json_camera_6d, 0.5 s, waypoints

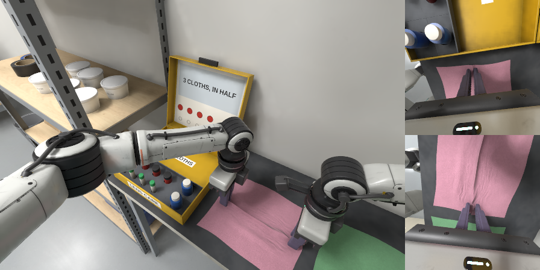R 240 269 507, 0 75 66, 56 -55 62, 17. L 69 194 593, 0 75 66, 56 -54 63, 9. Base. Head 3 41. Camera 550, 0 -75 -66
{"right": {"position": [0.240, 0.269, 0.507], "rotation": [-0.828, -0.370, 0.421, 0.561, -0.546, 0.623], "gripper": 0.017}, "left": {"position": [0.069, 0.194, 0.593], "rotation": [-0.827, -0.371, 0.423, 0.562, -0.541, 0.625], "gripper": 0.009}, "base": [0.000, 0.000, 0.000], "head": [0.051, 0.720]}

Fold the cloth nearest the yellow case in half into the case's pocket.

{"right": {"position": [0.240, 0.271, 0.508], "rotation": [-0.824, -0.373, 0.426, 0.567, -0.540, 0.623], "gripper": 0.008}, "left": {"position": [0.069, 0.197, 0.597], "rotation": [-0.828, -0.368, 0.423, 0.561, -0.543, 0.625], "gripper": 0.009}, "base": [0.000, 0.000, 0.000], "head": [0.050, 0.720]}
